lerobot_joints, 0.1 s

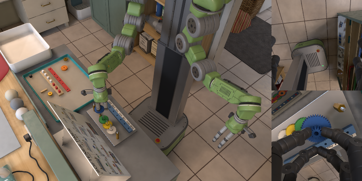R joints -22 9 55 46 124 143 -84, 538 -8 112, 0 0 -100, -64 -77 0, 10, tips 18 -13 146, 18 13 146, -18 6 146, -18 -4 147. L joints 65 -23 84 53 118 150 -144, 245 555 125, 0 0 -100, 96 -29 0, 126, tips 18 74 147, 18 -74 147, -18 -74 147, -18 74 147. Torso joints 788. Base. Camera 975 592 1135, -48 -42 -77, -68 74 2
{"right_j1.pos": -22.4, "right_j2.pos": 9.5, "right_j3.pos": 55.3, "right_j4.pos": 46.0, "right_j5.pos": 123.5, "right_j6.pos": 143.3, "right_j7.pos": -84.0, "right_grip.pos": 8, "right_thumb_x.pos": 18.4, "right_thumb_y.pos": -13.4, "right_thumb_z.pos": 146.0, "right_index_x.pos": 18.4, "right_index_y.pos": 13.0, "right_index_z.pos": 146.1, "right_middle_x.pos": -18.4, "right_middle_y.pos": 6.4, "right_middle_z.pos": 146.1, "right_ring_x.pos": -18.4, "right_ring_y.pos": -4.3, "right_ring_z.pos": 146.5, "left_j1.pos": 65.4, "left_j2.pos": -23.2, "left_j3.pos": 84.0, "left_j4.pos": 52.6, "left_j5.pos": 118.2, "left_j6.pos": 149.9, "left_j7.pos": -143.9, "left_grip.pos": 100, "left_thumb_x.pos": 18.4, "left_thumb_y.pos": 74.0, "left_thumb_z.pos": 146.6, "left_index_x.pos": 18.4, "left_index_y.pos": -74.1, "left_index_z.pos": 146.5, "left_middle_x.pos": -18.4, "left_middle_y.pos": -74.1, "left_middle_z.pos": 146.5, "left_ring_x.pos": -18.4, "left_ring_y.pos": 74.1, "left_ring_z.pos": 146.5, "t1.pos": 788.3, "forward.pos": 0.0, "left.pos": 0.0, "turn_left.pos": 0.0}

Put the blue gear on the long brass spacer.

{"right_j1.pos": -22.5, "right_j2.pos": 9.5, "right_j3.pos": 54.8, "right_j4.pos": 46.3, "right_j5.pos": 123.8, "right_j6.pos": 142.9, "right_j7.pos": -83.7, "right_grip.pos": 0, "right_thumb_x.pos": 18.4, "right_thumb_y.pos": -2.5, "right_thumb_z.pos": 141.7, "right_index_x.pos": 18.4, "right_index_y.pos": -2.7, "right_index_z.pos": 139.5, "right_middle_x.pos": -18.4, "right_middle_y.pos": -9.0, "right_middle_z.pos": 138.1, "right_ring_x.pos": -18.4, "right_ring_y.pos": 12.9, "right_ring_z.pos": 137.5, "left_j1.pos": 65.4, "left_j2.pos": -23.1, "left_j3.pos": 84.0, "left_j4.pos": 52.6, "left_j5.pos": 118.2, "left_j6.pos": 149.9, "left_j7.pos": -143.9, "left_grip.pos": 100, "left_thumb_x.pos": 18.4, "left_thumb_y.pos": 74.0, "left_thumb_z.pos": 146.6, "left_index_x.pos": 18.4, "left_index_y.pos": -74.1, "left_index_z.pos": 146.5, "left_middle_x.pos": -18.4, "left_middle_y.pos": -74.1, "left_middle_z.pos": 146.5, "left_ring_x.pos": -18.4, "left_ring_y.pos": 74.1, "left_ring_z.pos": 146.5, "t1.pos": 788.3, "forward.pos": 0.0, "left.pos": 0.0, "turn_left.pos": 0.0}
